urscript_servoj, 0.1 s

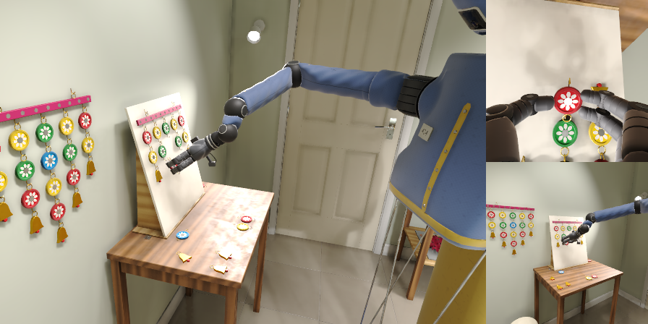R joints 95 56 -110 109 -42 -48 52, 933 -389 251, 79 -17 -59, 24 97 5, 40, tips 0 -31 159, 15 31 160, -15 31 160. Torso joints 761. Base. Camera 771 805 720, -9 -93 -35, -100 7 6
servoj([1.6630, 0.9803, -1.9149, 1.8964, -0.7357, -0.8465, 0.9039])
rq_move(189)
set_thumb([0.000, -0.031, 0.159])
set_index([0.015, 0.031, 0.160])
set_middle([-0.015, 0.031, 0.160])
set_torso([0.761])
set_base([0.000, 0.000, 0.0000])

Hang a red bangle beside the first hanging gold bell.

servoj([1.6565, 0.9802, -1.9160, 1.8781, -0.7031, -0.8373, 0.8709])
rq_move(214)
set_thumb([0.000, -0.021, 0.154])
set_index([0.015, 0.020, 0.155])
set_middle([-0.015, 0.021, 0.157])
